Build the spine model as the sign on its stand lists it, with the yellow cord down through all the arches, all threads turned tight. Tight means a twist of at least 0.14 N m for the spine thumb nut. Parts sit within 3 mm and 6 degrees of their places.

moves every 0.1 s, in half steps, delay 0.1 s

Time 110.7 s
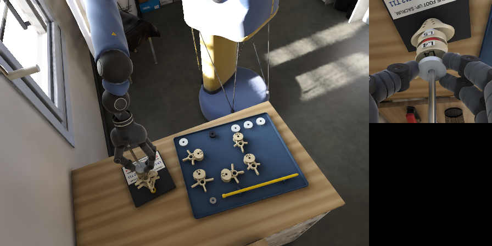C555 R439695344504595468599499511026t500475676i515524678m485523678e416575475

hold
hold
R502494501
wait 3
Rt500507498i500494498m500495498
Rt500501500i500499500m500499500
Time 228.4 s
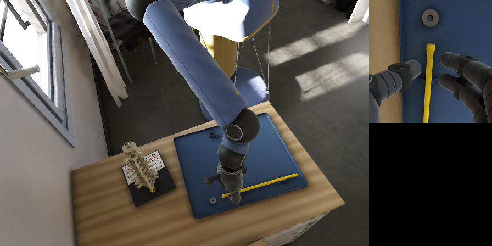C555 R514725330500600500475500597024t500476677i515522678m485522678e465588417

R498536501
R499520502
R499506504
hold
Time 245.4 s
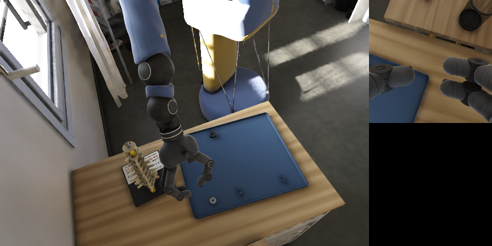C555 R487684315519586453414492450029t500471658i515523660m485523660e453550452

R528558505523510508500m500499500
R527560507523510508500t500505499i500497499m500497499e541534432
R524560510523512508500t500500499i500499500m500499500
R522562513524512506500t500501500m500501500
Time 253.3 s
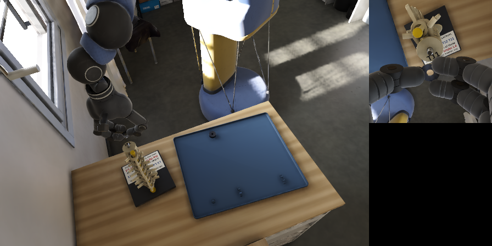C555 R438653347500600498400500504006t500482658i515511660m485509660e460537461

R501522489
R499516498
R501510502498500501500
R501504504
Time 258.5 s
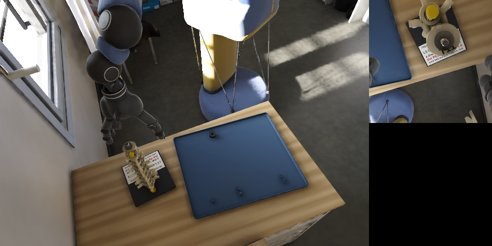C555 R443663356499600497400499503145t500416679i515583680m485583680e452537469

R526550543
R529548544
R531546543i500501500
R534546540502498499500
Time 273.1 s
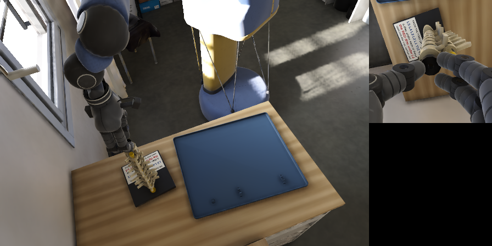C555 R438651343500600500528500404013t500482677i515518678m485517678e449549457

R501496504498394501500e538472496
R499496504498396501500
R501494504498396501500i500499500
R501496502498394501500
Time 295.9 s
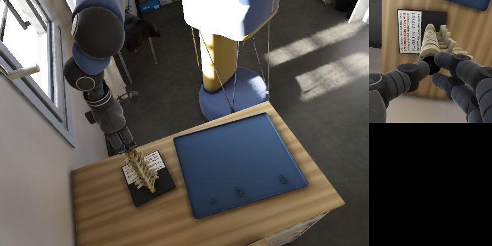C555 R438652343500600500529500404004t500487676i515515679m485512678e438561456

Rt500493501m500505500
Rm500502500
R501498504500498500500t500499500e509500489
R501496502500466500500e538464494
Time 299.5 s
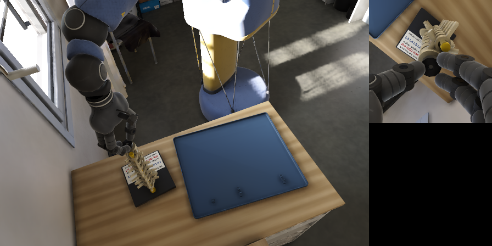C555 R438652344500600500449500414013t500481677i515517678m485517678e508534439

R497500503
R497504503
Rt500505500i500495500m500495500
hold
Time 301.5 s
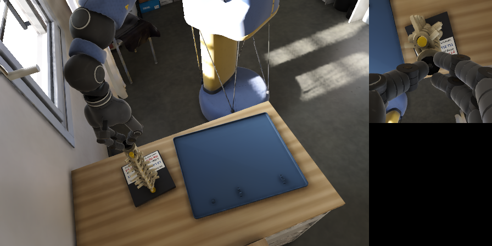C555 R438652344500600501401500514004t500486677i515513679m485512678e496530448

R499500502498600501500
R499500502500600500500
R501500502500602500500
R499500502500602500500
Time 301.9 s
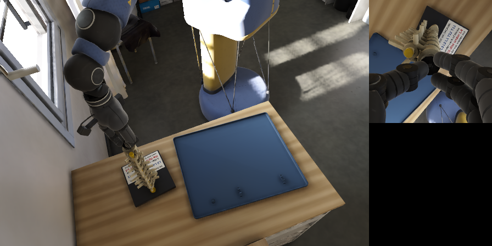C555 R438652344501600500438500578004t500486677i515513679m485512678e487529453

R498500501501602502500
R498500501501602502500
R499500502498602501500
R499500502498602501500
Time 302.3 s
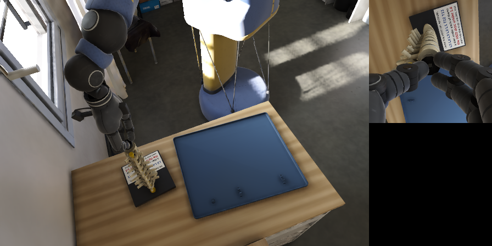C555 R438652344500600500509500600004t500486676i515513679m485512678e477530457

R497500503500586500500
R497498503501560502500
R499498502501544502500
R499498502500538500500
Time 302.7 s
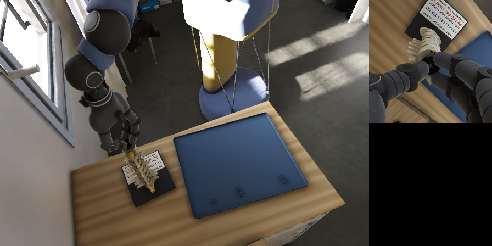C555 R438652344500600500556500583004t500486677i515513679m485512678e471533457

R499498504500536500500
R499498504500536500500
R499498504500536500500
R499498504500536500500
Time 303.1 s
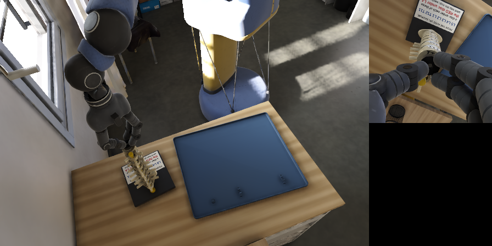C555 R438652344500600500576500565004t500486677i515513679m485512678e467535458

R499498504500536500500
R499498504500536500500
R499498504502536499500
R499498504502536499500
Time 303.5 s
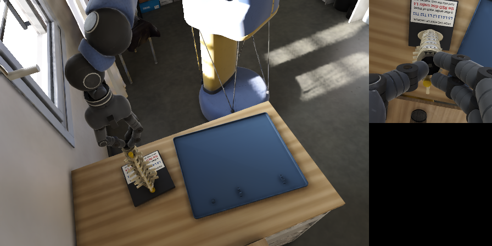C555 R438652344500600500591500542004t500486677i515513679m485512678e464537458

R501496504500498500500
hold
hold
hold
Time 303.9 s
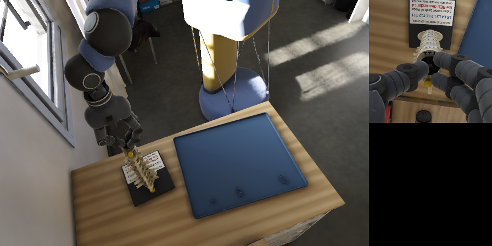C555 R438652344500600500591500542004t500486676i515513679m485511678e464536458

hold
R499496502500518500500
R499496502500536500500
R499496504500538500500
R499498504500532500500
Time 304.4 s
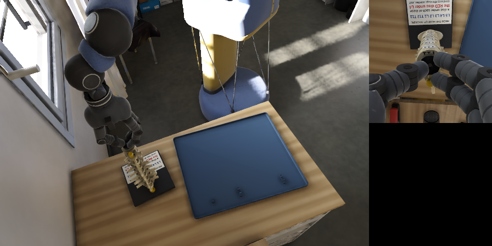C555 R438652344500600500596500527004t500486677i515513679m485512678e462538458

R501498504499520498500
hold
R501498502500502500500
hold
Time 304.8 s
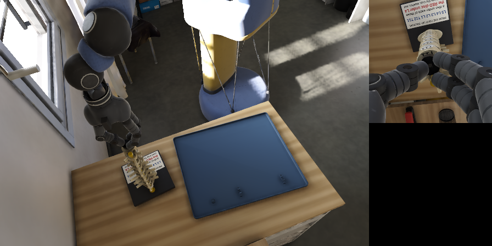C555 R438652344500600500599500515004t500486676i515513679m485512679e460539458

R501498502500502500500
R501498502500508500500
R501498504500512500500
R501498504500512500500
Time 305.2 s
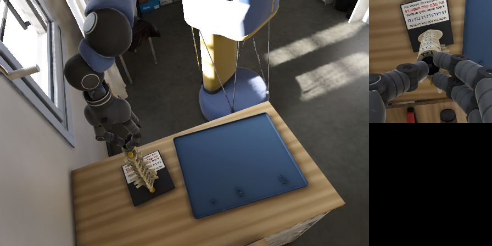C555 R438652344500600500599500512003t500486677i515513679m485512678e460539458

R499498504499512498500
hold
hold
R501498504500508500500
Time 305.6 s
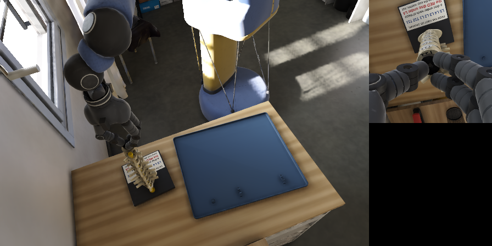C555 R438652344500600499600500506003t500486676i515513679m485511678e459540458

R501498504500514500500
R501498504500514500500
R501498504500510500500
R501498502500506500500
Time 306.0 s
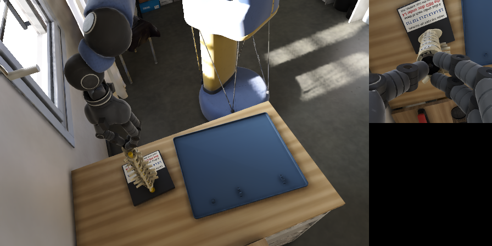C555 R438652344500600500600500498003t500486676i515512678m485511678e458541459

hold
hold
R501498504499508498500
R499498504499514498500
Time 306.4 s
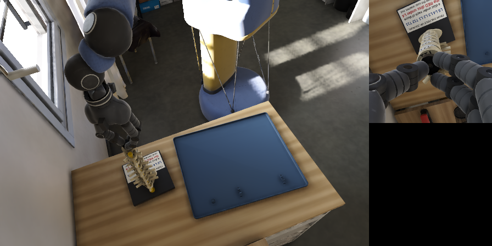C555 R438652344500600500600500496003t500486676i515512678m485511678e457541458

R499498504500514500500
R501498504500512500500
hold
hold
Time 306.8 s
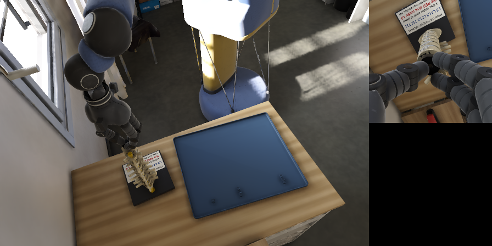C555 R438652344500600500599500487003t500486676i515512678m485511678e456542458

R499496502500508500500
R499496502500514500500
R499496502500514500500
R501496502500510500500
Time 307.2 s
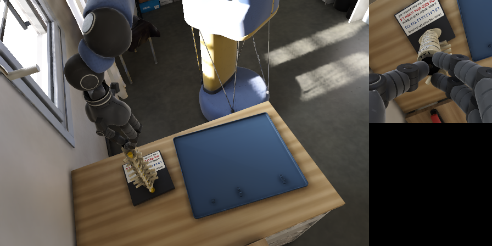C555 R438652344500600500598500481002t500487676i515511678m485512678e456542458

R501496502500506500500
hold
hold
Rt500513495i500491496m500490496
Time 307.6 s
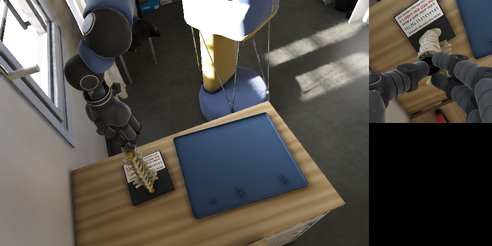C555 R438652344500600500597500477002t500487676i515511678m485512678e456543458

Rt500506498i500497498m500496498
Rt500498499i500503499m500503499
Rt500495500i500506500m500505500
Rt500494500i500506500m500506500
Rm500504501
R500488506t500492500i500508500m500508500
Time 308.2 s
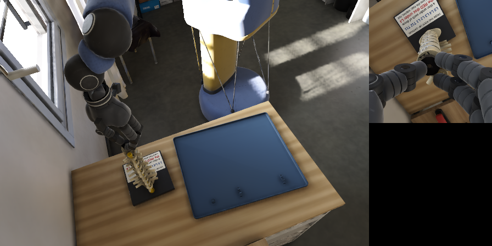C555 R438652343500600500597500477012t500482676i515517678m485517678e456543458

R503470510t500491500i500509500m500508500
R512464528m500508500
R524474556t500492500i500508500m500509500
R536486585i500506500e470478564
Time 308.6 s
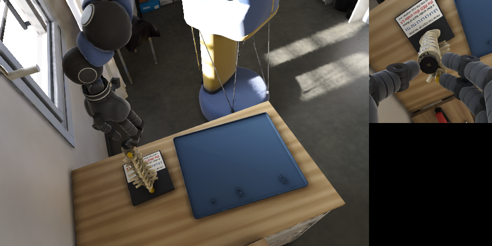C555 R440648347500600500597500477030t500473676i515525678m485525678e455538465

R544492608e463476585
R548494613e463480585
R545496604e468488573
R537498581e467500553
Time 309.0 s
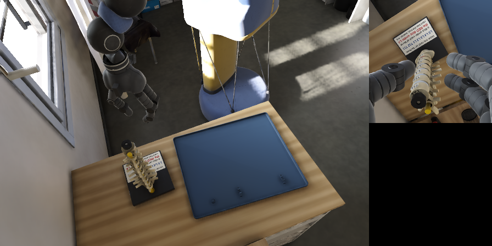C555 R450646370499600499597500477039t500468676i515530678m485531678e447533486

R524498556e460518530
R513498532e467524509
R506500513
hold
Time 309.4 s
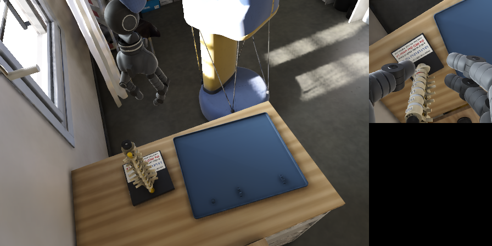C555 R454646380500600499597500477040t500468676i515530678m485531678e440535492

hold
hold
hold
hold
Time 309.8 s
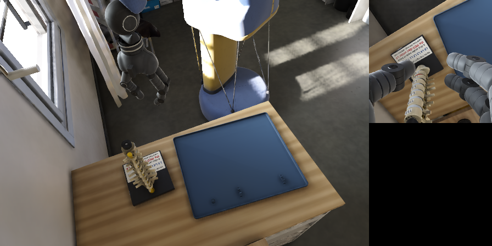C555 R455646380500600500597500477040t500468676i515530678m485531678e441535492

hold
hold
R501496504
hold
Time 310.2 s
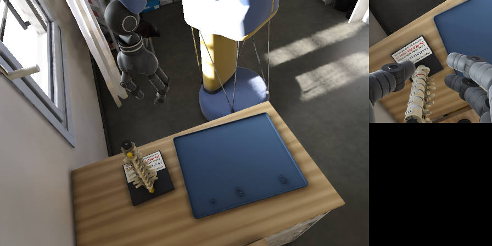C555 R454646380500600500597500477040t500468676i515530678m485531678e441535492

hold
hold
hold
hold
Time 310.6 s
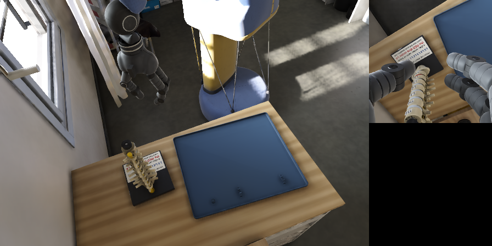C555 R455646380500600500597500477040t500468676i515530678m485531678e441535492

done
